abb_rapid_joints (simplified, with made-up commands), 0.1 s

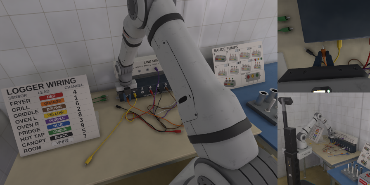R joints 13 45 97 -3 31 13, 640 -144 49, 12 -5 -99, -41 -91 0, 14. Torso joints 561. Base. Camera 70 199 568, 65 -49 -58, -63 -78 -5
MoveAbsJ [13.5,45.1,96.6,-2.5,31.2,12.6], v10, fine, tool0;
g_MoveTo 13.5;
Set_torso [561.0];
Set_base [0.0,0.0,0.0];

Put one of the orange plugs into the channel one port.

MoveAbsJ [13.5,45.2,96.2,-2.5,31.4,12.5], v20, fine, tool0;
g_MoveTo 0.0;
Set_base [-0.1,0.0,0.0];
